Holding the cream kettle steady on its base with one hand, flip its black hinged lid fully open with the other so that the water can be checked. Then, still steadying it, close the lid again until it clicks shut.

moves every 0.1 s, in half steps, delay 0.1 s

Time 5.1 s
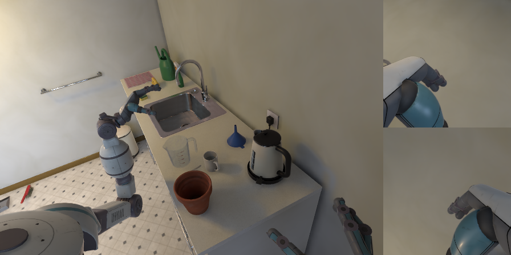C535 R539609313478495597596480521119t521486652i530630654m506630655e496722213 L438613475600500490491541409119t521513652i530370654m506370654e376736429

hold
R500494500e501490490 L500496500
R498484500e498472468 L498484500e480486503
R498470498e495452456 L498470498e468472504
R496458498500500498500e493438455 L496458498e470460502
R496448498e495430460 L496450498500500498500e476452502
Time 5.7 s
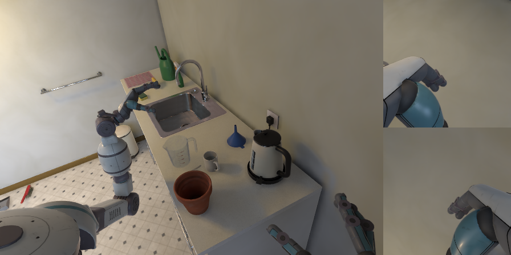C535 R538603313478495597596479521119t521486652i530630654m506630655e495713206 L438607474600500490491541409119t521513652i530370654m506370654e371730430

R498442498e501424464 L498442500e477444508
R500446498e498432472 L500448500e483448507
R498454500e494442479 L498454500e490454499
R498458500e489446483 L498456500e492456495
R498454500e489444483 L498454500e492454493
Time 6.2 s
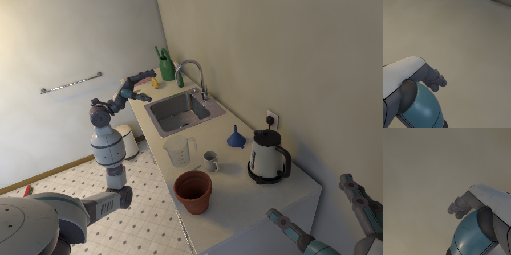C535 R538588312478495597596479521119t521486652i530630654m506630655e494695199 L437592474600499490492541409119t521514652i530370654m506370654e367716431

R498452500500500498500e489440481 L498452500502500500500e492452493
R500452498e487440481 L498454498e493454491
R500456498e485442483 L498458498500500500500e493456489
R498460500e483444483 L498458500e495456488
R498458500e483440483 L500456502e493454489
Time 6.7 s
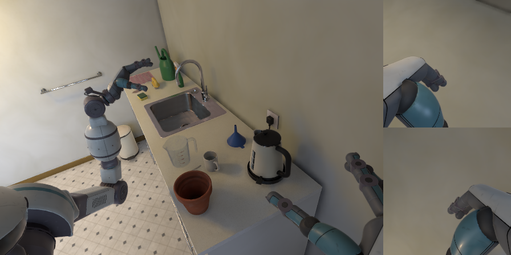C535 R537576312477495597595478521119t521486652i530630654m506630655e491679194 L437580474600499490492542410119t521514652i530370654m506370654e366704429

R502460500e481440483 L500460500e493454487
R504466500e479442480 L502466500e491458483
R504478502500500502500e473448480 L504476502e490464479
R506492502500500504500e473458480 L508488503500500502500e488472477
R510508505498502504500e481476485 L510504503498500504500e487488485
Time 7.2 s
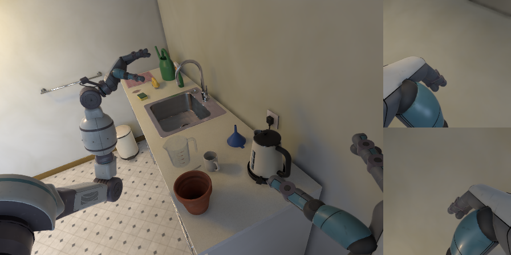C535 R538568312477494597595479521119t521486652i530630654m506630655e485664189 L437572474600499490491542410119t521514652i530370654m506370654e363693424

R508512503e495492492 L506508502e490498497
Re502500496
hold
hold
hold
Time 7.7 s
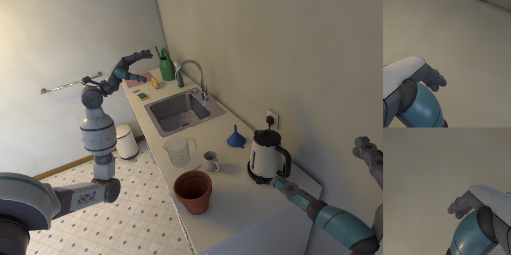C535 R539569313478495597596480521119t521486652i530630654m506630655e484663188 L439573475600501490491541409119t521514652i530370654m506370654e362693424

R498496500 Li499500500m500506500
Li496500500m500535495
Li494500499m501565470
Li493500499m502564449
Lm503539446
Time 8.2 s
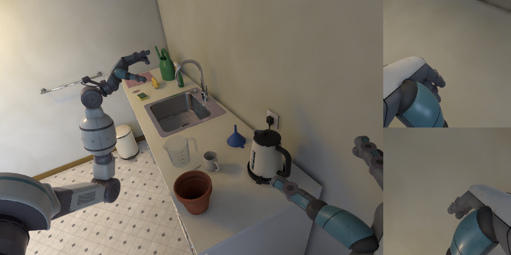C535 R539569313478495597596480520119t521486652i530630654m506630655e484663188 L438573475600501490491541409097t521514652i525371653m506421639e362693424

hold
hold
Lm500501496
Li500503501
R502504504t500503501i500497501m500496500 L506502500t500497501i500511502
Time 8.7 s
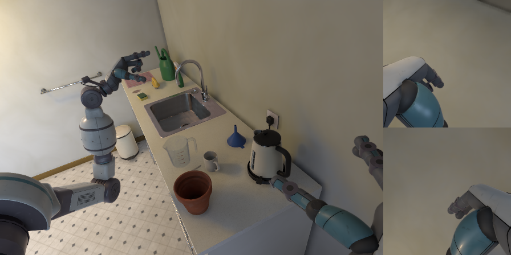C535 R539569313478495597596480520119t521486652i530630654m506630655e484663188 L438573475600501490491541409085t521514652i522371653m508446593e362693424

R505512508498500500500t500507501i500493501m500493500 L512506501500502502500t500493502i500514502
R513528519494500500500t500510501i500490501m500490500 L528516504500504506500t500490501i500514501
R522544532492500501500t500511500i500489500m500489500 L546528505499506510500t500489501i500511500
R529560544490502501500t500510500i500490500m500489500 L562538509499508512500t500489500i500511500
R532570553488502501500t500510500i500490500m500489500 L572544509499510514500t500490500i500511500
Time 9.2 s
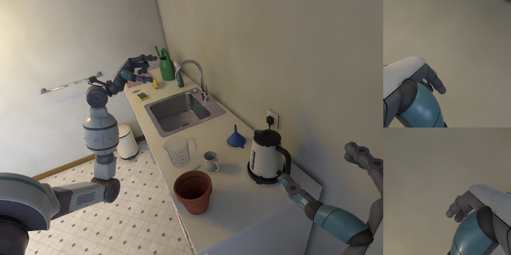C535 R542577318478499598596482521099t522498653i530617655m506618654e485664190 L446578475599506487485540409064t522502654i522389655m508446593e362693424

R534574555486502501500t500511500i500490500m500489500 L576546508499512514500t500490500i500511500
R534576555484502501500t500511500i500489500m500489500 L576546506499512514500t500490500i500511500
R532576555484502501500t500512500i500489500m500489500 L576546506499510514500t500490500i500511500
R532576557486504501500t500501500i500501500m500499500 L576548506499510514500t500491499i501511500
R534576557486504501500t500511499i500494499m500497499 L576550506499512516500t500491500i500505500
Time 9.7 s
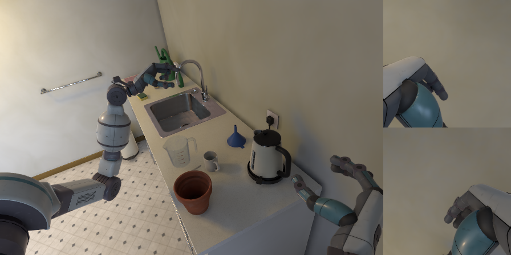C535 R552600335480513597597486522066t522515653i530601655m506601655e487668200 L468592477595520475470536412038t522486654i522408655m508446593e363690427

R532576557486502501500t500499500i500498500m500498500 L576550504499512516500t499490500i500505500e519484511
R532574557486502499500t500503500i500495500m500495500 L576548504499510514500t500489500
R532576557486504499500i500499500m500500501 L576550502499510514500t500501500i500501500
R532576557486504501500t501515499i500491499m500497500e508514549 L576548502501510516500t501491498i502512498m500500498
R530576558486502501500t500501500i500499500m500498500e508512551 L576548502499510516500t500499500i500501500m500499500
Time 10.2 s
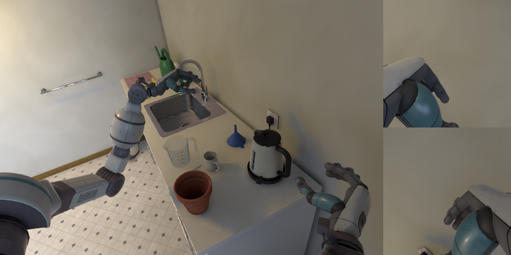C535 R561621350482526595597489522058t522519653i530596654m506599655e490671211 L489607477588533465455529416026t522476653i523414655m508446593e369685430

R528576560484502501500t500503500i500497500e508508551 L574550502499510514500t500495500m500500501
R528574560484504501500t499495500i500503500 L576550500499510514500t500497500i499500500m500500501
R528574560486504501500i500502500 L577550496499510516500t500488498i501511498m500500497
R525576562486504501500 L575550496499510516500t500499500i500498500m500500499
R525576562486502501500 L575552494499510514500m500500501
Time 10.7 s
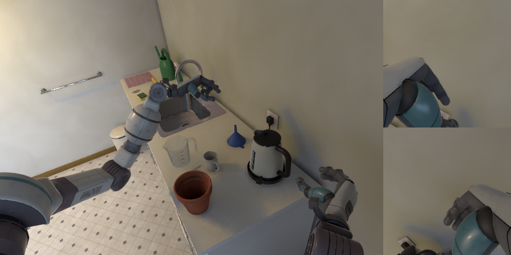C535 R569643367483538591597493521056t521520653i530596654m506597654e492673225 L509621476578544456443521420012t522466652i523421654m509445591e379679432

R525574562486502499500 L575552492499510514500
R523574564486504499500 L575552490499510514500
R519574566484504501500 L573552487501510514500
R517572565484504501500 L571554485501510516500
R517572567486504501500e499502572 L570552481499510516500
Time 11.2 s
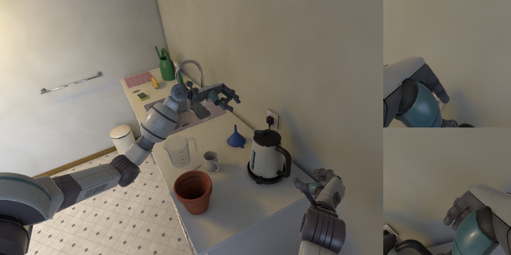C535 R575663384484550585598496520057t521520653i530597654m506597654e494672242 L529636472566553448433512427021t522470653i523413655m509446593e393673432

R513574569486504501500e496502576 L568554477499510514500
R509572573486502501500e496498578 L566556471499510514500
R505560567486502499500 L558548470499508514500
R500550554488504499500 L544538473501508512500
R497532538492504499500 L528526478501506508500
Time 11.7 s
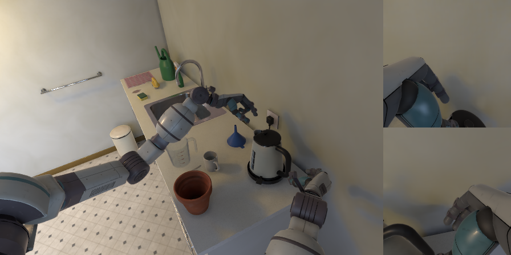C535 R577681402485560579598499519057t521520653i530597654m506597654e493671261 L545650465553561441425502434021t522471653i523413655m509446593e406668429

R496518526 L515514483
R497508512498500500500 L507510490500500502500
R498504504498500500500 L502504496
hold
R500500500
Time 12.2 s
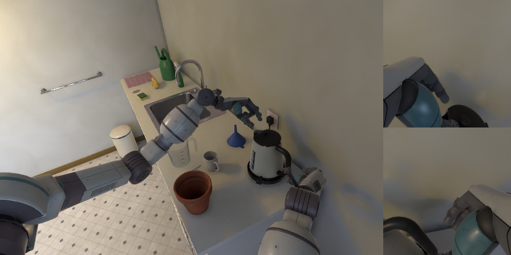C535 R577684405486562577598500518057t521520653i530597654m506597654e493671265 L547653462551562440424500435021t522471653i523413655m509446593e408668428

hold
R498502504t500504500i500496500m500496500 L502502496498500498500
R495504512t500505500i500495500m500495500e502494504 L507506492496500496500
R490512525500502500500i500495500m500495500e505488510 L513518481490502493500
R485520539500504500500t500504500i500495500m500495500e500492524 L520526469485502489500
R485526545t500503500i500495500m500495500 L523534466483502487500
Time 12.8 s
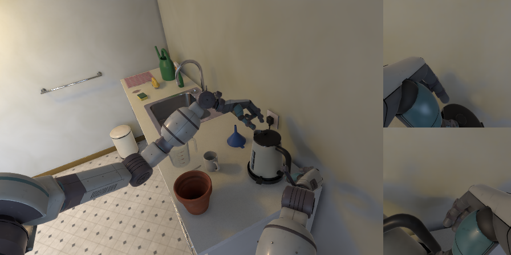C535 R575686409486561578598500518047t521524653i530592655m506592654e493669266 L549655459553557437424500435021t522471653i523413655m509446593e408670426

R487524543t500503500i500495500m500495500 L520532471485502487500
R491518533t500503500i500495500m500495500 L518522479489502489500
R492516525t500503500i500495500m500495500 L513520481
R497514516t500503500i500495500m500495500 L507516486
R499508510t500504500i500495500m500495500 L505510492
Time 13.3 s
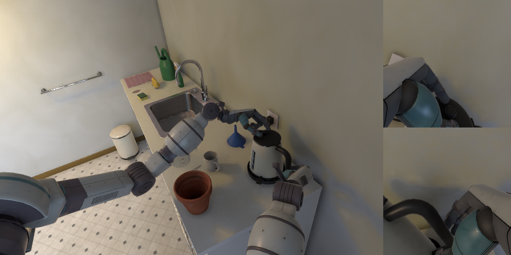C535 R572692419487562578599500517034t522529653i530583655m506583654e491669275 L554662452557545431423500436021t522471653i523413655m509446593e410678419

R500504506t500504500i500495500m500495500 L502504496
Rt500504500i500495500m499500500 L502504498t499500500
Rt500504500i500495500m500501500
Rt500504500i500499500
R500502500t500504500 Lt498500500
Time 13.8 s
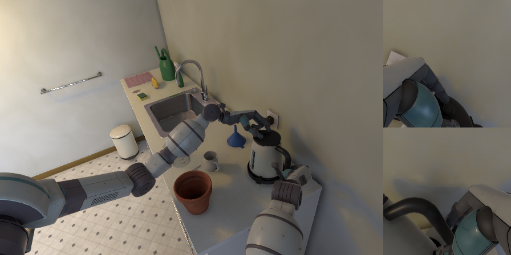C535 R572692419487562578599500517025t522534653i530578655m506582655e490669276 L554662451557545431423500436021t523471653i523413655m509446593e410678418

Rt500504500i500501500 Lt498498500i500502500
Rt500504500 Lt498496500i500504500
Rt500504500
Rt499504500 Lt498495500i500504500
Rt499504500 Lt498495500i500504500
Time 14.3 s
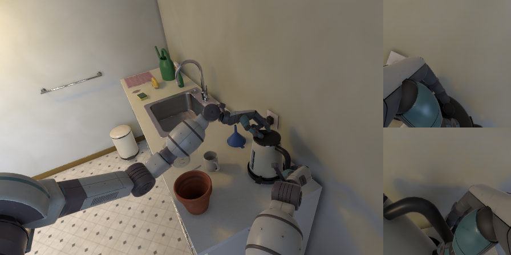C535 R572693419487562578599500517021t522539653i530579655m506582655e490669276 L554662451557545431423500436017t523468653i523416655m509446593e410678418

Rt500506498i500494498m500497499 Lt498495500i500504500
Rt501514495i500488496m500494498 Lt498495500i500505500
Rt502518494i500485496m500493498 Lt498494499i500505500
Rt502518494m500494498 Lt498494499i501505500
Rt502519494i499487496m500494498 Lt498494500i500501500
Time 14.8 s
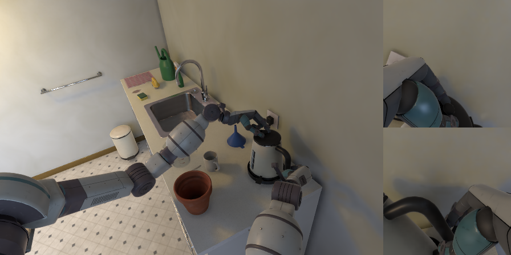C535 R572693419487562578599500517016t522542653i530576655m506580654e490669276 L554662451557545431423500436008t524462654i523421655m509446593e410678418

Ri499487495 Lt498495500
Rt502520493i499486495m500494498 Lt499490497i502513497m500500498
Lt500477491i504527490m500501496
Rt503521493 Lt502465484i507539483
Ri500485495m501493498 Lt502465484m500500496
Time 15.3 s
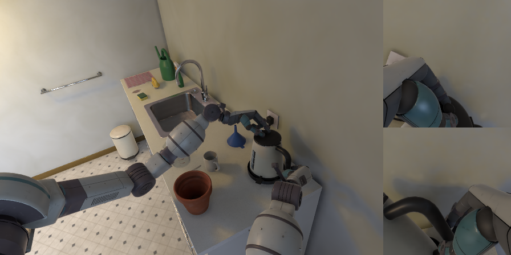C535 R572693419487562578599500517016t521542652i530576654m506580654e490669276 L555662451557545431423500436004t524459653i523423655m509446590e410678418

Rt503522492 Lt502464484i507537483m500500496
Lm500500496
Rt503523492i499484495 Lt502465485m500500496
hold
R498500502t503524491i499483494m500492497 L498500502i507538483m500500496
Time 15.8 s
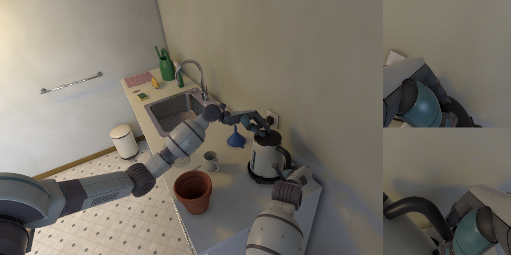C535 R573693419487562578599500517015t522542652i530576655m506580654e490669276 L555662451557545431423500436004t524459653i524423655m509446584e410678418

R500506498t503525491 L498494502
R500508496 L496490502m500500496
L496484502
L496482502
L496482506m500498498
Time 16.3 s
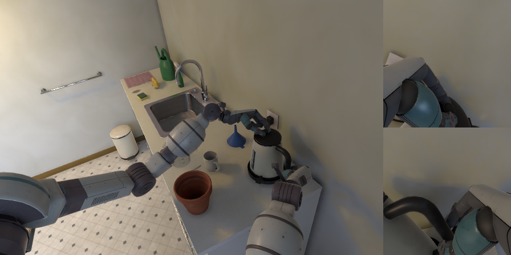C535 R572693419487561578599499517015t522542653i530576654m506579654e490669276 L555660451557546431423500436003t523458653i523423655m509446580e411677418

L495482508
L493480508
L493482510
L493486512
hold
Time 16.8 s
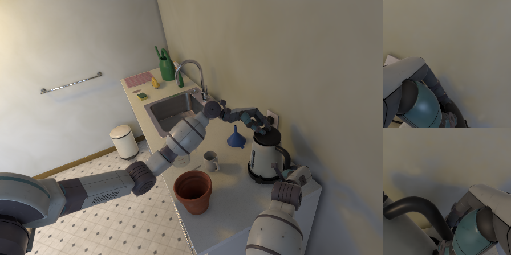C535 R572693420487561578599499517015t522542653i530576654m506579654e490669276 L555658451556546431423500436004t523459653i524424655m509444578e411676419

hold
L496484506506500502500
R502508496 L500478500516500505500
L505470490525500510500
R500508498 L507468482531502514500
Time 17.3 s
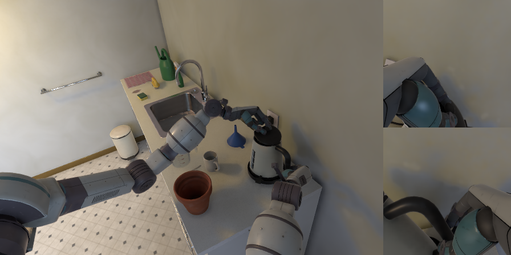C535 R572693420487561578599499517015t522542653i530576654m506579654e490669276 L556656449554556437423503437004t523459653i524424655m509444578e412673421

L512470477533502516500
L514474473535502517500
L514478473535502517500
L514480471535502517500
L516482471535500517500
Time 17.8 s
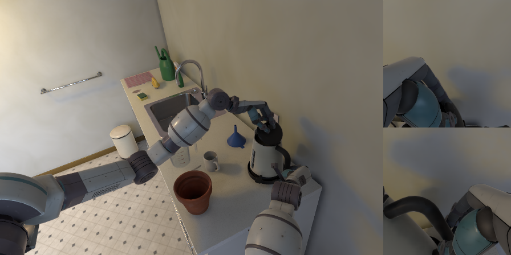C535 R572693420487561578599499517015t522542653i530576654m506579654e490669276 L559651444543578455421509440004t523458653i524424655m509444578e416665424

L516484471535500517500
L516486471535502519500
L516490471535502519500
L516492469535500519500
L516496469535500519500
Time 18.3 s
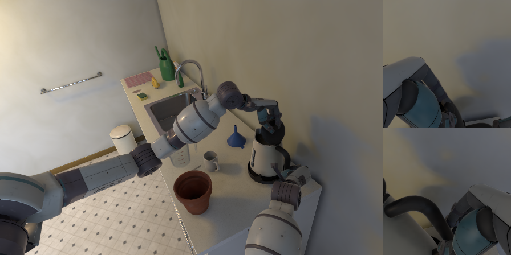C535 R572693420487561578599499517015t522542653i530576654m506579654e490669276 L562647438528595486418515444004t522458653i524424655m509444578e425654424

L516498469535500519500
Rt501525491 L516500469535500519500t506466485
L516502473531498518500
L514504477527498516500
L511504483519500511500
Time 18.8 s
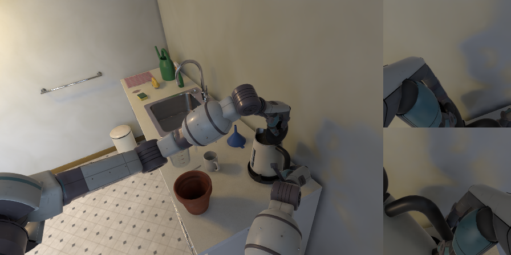C535 R572693420487561578599499517015t523542653i530576654m506579654e490669276 L565647432512598514416518449004t522458653i524424655m509444578e433647420

L507504490511500509500
L504504496
hold
hold
hold
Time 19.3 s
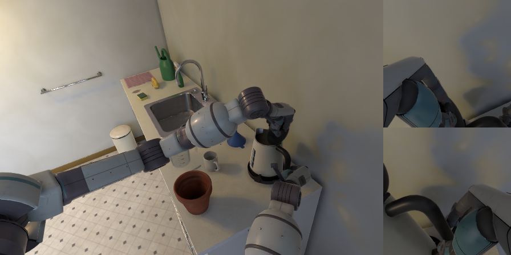C535 R572693420487561578599500517015t522542653i530576654m506579654e490669276 L566647431509598519415517450004t522458653i524424655m509444578e435645418

L500502504496500498500t506471489i506531487
Rt500525491 L495502510490500495500t505477492i505525491
L491502519481500491500t504481494i503521493
L486504527473500484500t503483495i503519494
L484506531469500482500t502485495i501517494
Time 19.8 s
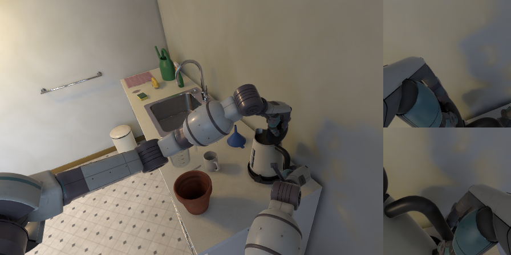C535 R572693420487561578599499517015t522542653i530576654m506579654e490669276 L564647434516598507417517448005t523459653i524424655m509444578e431649421

L484508533467498484500t503486496i503515495
L484510533467498484500t503487496i502514495
L484514531467498484500t503488497i502514496e463532515
L484516531467500484500i501513496
L484520531467500484500t503489497
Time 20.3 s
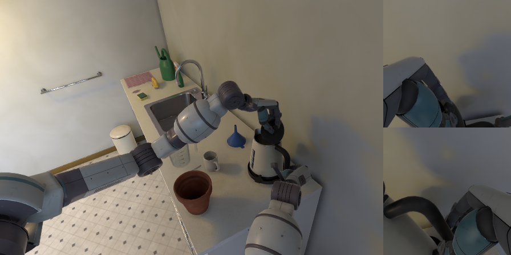C535 R572693420487561578599499517015t522542653i530576654m506579654e490669276 L560648441531592478419513442005t523459653i524423655m509444578e422657425

L484522529467498484500t503490497
L484524527469498484500
L486526525469498484500i502513497
L486528523469498484500t503491498
L488530521469498484500
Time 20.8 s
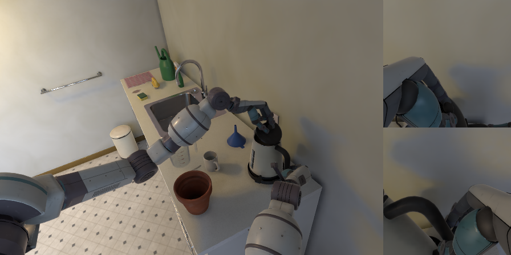C535 R572693420487561578599499517015t522542653i530576654m506579654e490669276 L557653447545576453422508439004t523458653i524423655m509444578e415667424

L490534521469498484500
L491536517467500484500
L493534516469500486500
L495528512477498490500
L498520506484498493500
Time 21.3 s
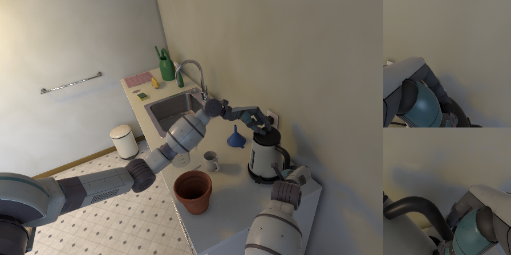C535 R572693420487561578599499517015t522542653i530576654m506579654e490669276 L555659451555553435422502437006t524460653i524423655m509444578e411675420

L500522504486498493500
L500526504486500493500
L500530504
L502530502498498500500
L502532498500498502500
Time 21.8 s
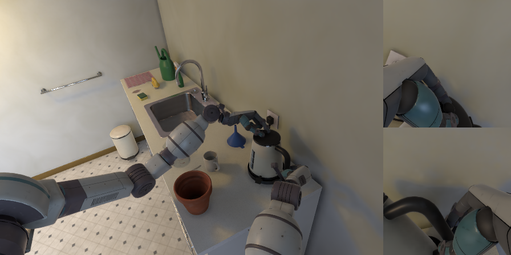C535 R572693420487561578599499517015t521542653i530576654m506579654e490669276 L554663452558543430423501437006t526460653i525424655m509444578e410678418

L504538498
L506540498t496489497
hold
hold
hold
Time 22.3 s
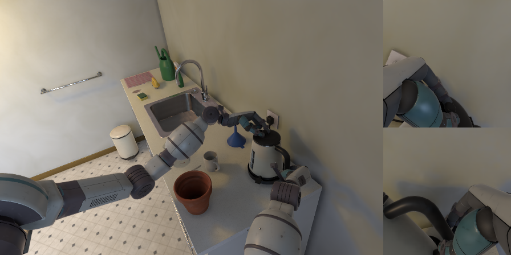C535 R571693420487561578599499517015t522543652i530577655m506580654e490669277 L554663452559541430423503436006t527460653i526423656m509444578e410679417

R506506498t500512496i500491497m500496499 L506522498t498495499i500506498
R506504498t500499500i500499500m500499500 L506510498t499500500i499500500
R506502498i500501500m500501500 L506502498t500501500i500499500
L506496498t500501500
R504500500t499500500i500501500m500501500 L504494498t500501500i499499500
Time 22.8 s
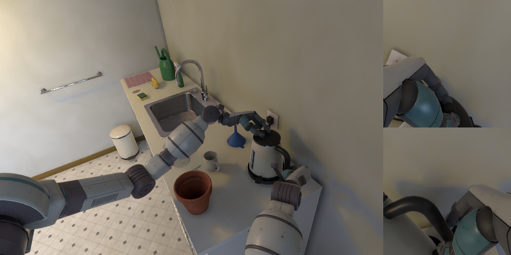C535 R572693420487561578599500517019t522540653i530578655m506581654e490670276 L554663452558543431423501436008t527461653i526422656m509444578e410679418

R504498498t499500500i500501500m500502500 L502492498t500501500i499498500
R502496494t499495500i500505500m500505500 L500490502502500502500t500505500i499494500m500500501
R501492488t500489500i500508500m500509500 L495486508t498509500i498490499m500501506
R502486478t500484500i500511500m500511501 L487480515504500504500t497514499i498489499m500503509
R502482468t500485500i500511500m500512500 L478474522506500506500i497490499m500502509
